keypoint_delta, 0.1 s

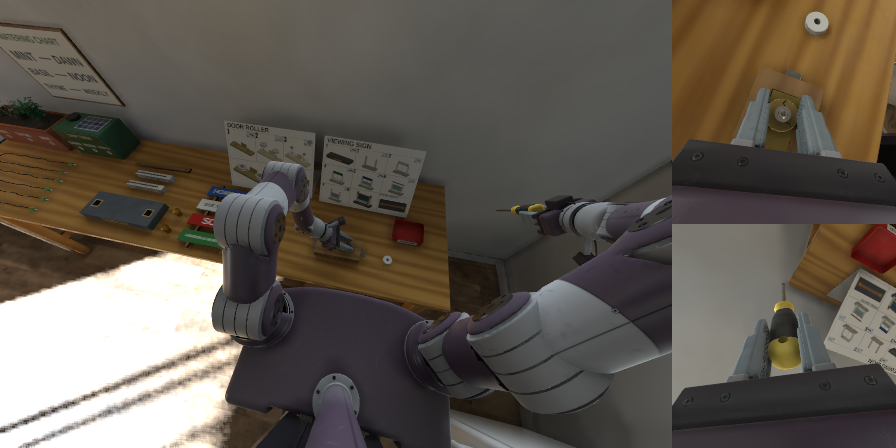R 516 488 327, 14 77 62, -90 36 -25, 31. L 49 813 397, 70 71 -1, -2 1 -100, 31. Base. Camera 879, 0 86 52, 100 0 0

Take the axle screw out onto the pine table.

R500500500491503498508496502 L500501500499499504499499495 B500500500
